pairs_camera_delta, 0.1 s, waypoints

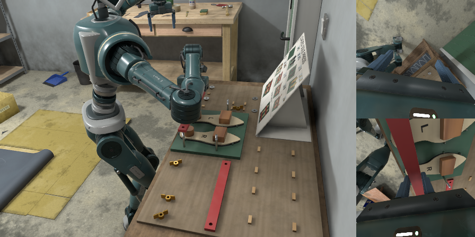R 57 -43 1187, 3 92 38, 95 10 -30, 29. L -81 -476 1615, 7 84 53, 97 -18 15, 110. Base. Camera 730, -8 -85 -53

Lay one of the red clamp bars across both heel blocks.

R: position x=-2 y=-3 z=+18 rotation rx=+0.0 ry=-0.4 rz=-0.2 grip=-11 | L: position x=-1 y=+1 z=-1 rotation rx=-0.4 ry=+0.4 rz=-0.2 | base forward=+0 left=+0 turn_left=+0.0
